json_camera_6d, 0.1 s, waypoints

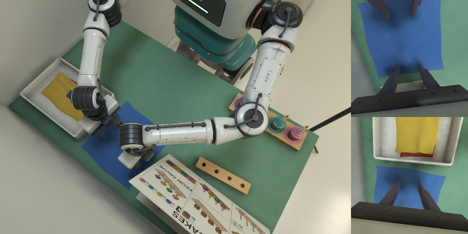R -243 45 821, -1 37 93, 63 -72 29, 62. L -109 145 783, 0 37 93, 62 -73 28, 62. Base. Camera 1590, 0 -37 -93
{"right": {"position": [-0.243, 0.045, 0.821], "rotation": [-0.780, -0.585, 0.221, 0.625, -0.724, 0.291], "gripper": 0.062}, "left": {"position": [-0.109, 0.145, 0.783], "rotation": [-0.781, -0.580, 0.232, 0.624, -0.728, 0.284], "gripper": 0.062}, "base": [0.000, 0.000, 0.000]}

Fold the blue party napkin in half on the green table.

{"right": {"position": [-0.242, 0.047, 0.824], "rotation": [-0.781, -0.585, 0.221, 0.625, -0.722, 0.297], "gripper": 0.062}, "left": {"position": [-0.108, 0.147, 0.786], "rotation": [-0.782, -0.579, 0.230, 0.623, -0.726, 0.293], "gripper": 0.062}, "base": [0.000, 0.000, 0.000]}
